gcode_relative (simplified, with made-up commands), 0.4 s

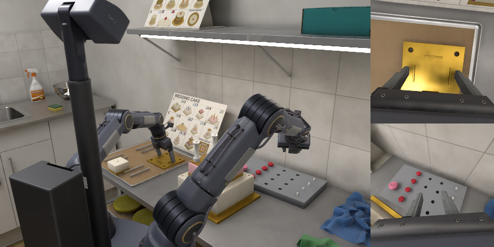R 674 -357 207, 71 19 -68, 25 -97 0, 41. L 732 271 26, 24 -8 -97, -32 -95 0, 102. Base. Camera -573 -590 749, 82 47 -33, 48 -87 -3

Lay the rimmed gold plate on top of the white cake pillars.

T2 G91 G1 X0.1 Y0.4 Z1.1 A0.0 B0.0 C0.0 S76.4
